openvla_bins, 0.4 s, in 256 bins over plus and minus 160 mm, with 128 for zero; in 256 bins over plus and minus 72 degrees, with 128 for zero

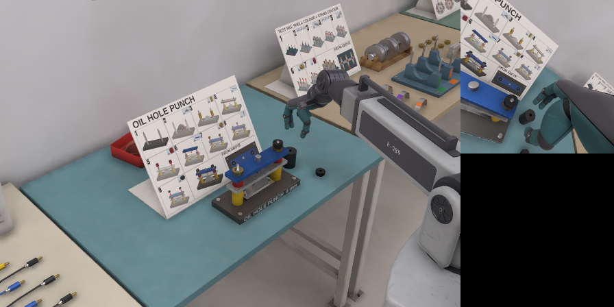R 196 -72 1604, -1 82 57, -54 -48 69, 46, tips 14 17 122, 24 78 122, 6 78 123, -9 31 77, -17 31 67. Base. Camera 1858, 0 -82 -57

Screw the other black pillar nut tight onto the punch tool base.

187 136 156 128 130 129 121 129 129 128 128 128 128 128 128 128 128 128 128 128 129 130 128 128 128
